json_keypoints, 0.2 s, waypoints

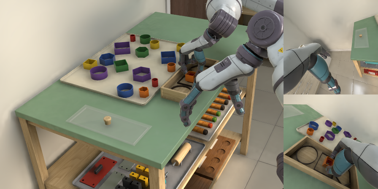R 587 -112 53, 0 2 -100, 94 -33 -1, 17, tips 21 31 153, 23 82 155, 9 55 79. L 468 442 257, 0 0 -100, -94 -35 0, 119, tips 22 14 152, 30 -130 154, 6 -130 154. Base. Camera 435 1254 843, 22 -81 -54, -97 -22 -6
{"right": {"points": [586.6, -113.9, 172.7, 569.0, -105.6, 52.8, 604.2, -118.0, 52.6], "thumb": [21.3, 31.0, 152.9], "index": [22.8, 82.4, 154.8], "middle": [9.0, 55.1, 79.4]}, "left": {"points": [468.3, 442.5, 376.6, 403.3, 418.0, 256.5, 533.5, 466.5, 256.6], "thumb": [21.5, 13.7, 151.9], "index": [29.9, -129.7, 153.6], "middle": [5.8, -130.2, 154.5]}, "base": [0.0, 0.0, 0.000]}

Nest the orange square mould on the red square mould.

{"right": {"points": [586.5, -113.9, 166.7, 576.3, -108.2, 46.8, 596.9, -115.4, 46.6], "thumb": [22.2, 40.6, 151.0], "index": [23.9, 72.6, 152.7]}, "base": [-0.1, 0.0, 0.000]}
